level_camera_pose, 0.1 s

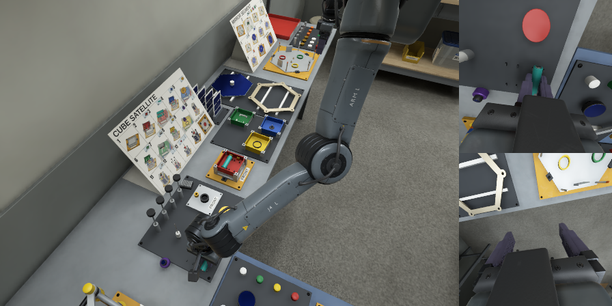R 447 647 1225, 0 100 0, 43 0 90, 94. L -66 845 283, 0 100 -1, 90 0 -43, 17. Base. Camera 862, 0 76 65, 100 0 0
R612662556500600500543500590094 L484711321500600499590500457017 B500500500

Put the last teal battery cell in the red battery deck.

L484708323500600499590500457000
